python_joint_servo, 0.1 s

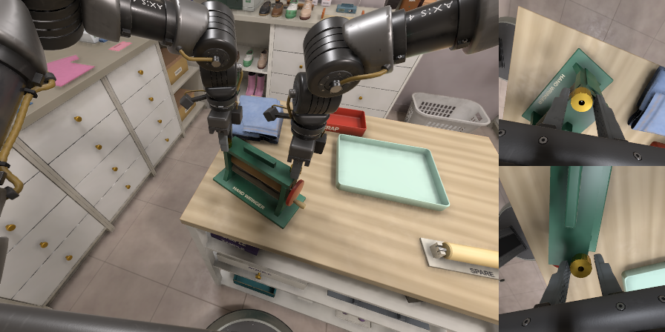R joints 119 7 -120 105 -58 22 -72, 491 -74 166, 0 0 -100, 98 -21 0, 36. L joints 116 9 -124 89 -61 27 74, 567 117 166, 0 0 -100, 100 -7 0, 36. Torso joints 735. Base. Camera 128 8 587, 65 7 -76, 10 -99 0
right.servo_j([2.079, 0.125, -2.098, 1.828, -1.006, 0.376, -1.253])
right.gripper.move(0.036)
left.servo_j([2.029, 0.155, -2.167, 1.546, -1.062, 0.466, 1.300])
left.gripper.move(0.036)
torso.move(0.735)
base.move(0.000, 0.000, 0.000)

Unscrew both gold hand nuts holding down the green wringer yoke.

right.servo_j([2.044, 0.142, -2.039, 1.823, -1.074, 0.357, -0.756])
left.servo_j([2.068, 0.132, -2.244, 1.564, -0.974, 0.498, 0.819])
